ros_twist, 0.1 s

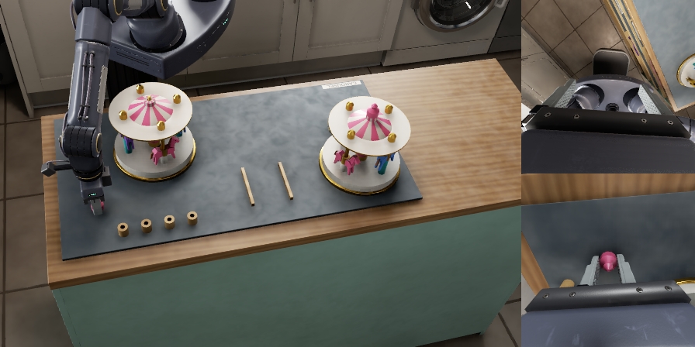R 223 -709 25, 0 0 -100, -65 76 0, 30. L 304 54 423, 0 0 -100, 0 -100 0, 110. Base. Camera 919 -1418 1276, -24 60 -76, 90 42 6

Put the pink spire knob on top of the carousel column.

right_twist: {linear: {x: 0.000, y: 0.000, z: 0.000}, angular: {x: 0.02, y: 0.01, z: 0.00}}
right_gripper: {position: 0.000}
left_twist: {linear: {x: 0.000, y: 0.000, z: 0.000}, angular: {x: 0.00, y: 0.00, z: 0.00}}
left_gripper: {position: 0.110}
cmd_vel: {linear: {x: 0.000, y: 0.000}, angular: {z: 0.00}}
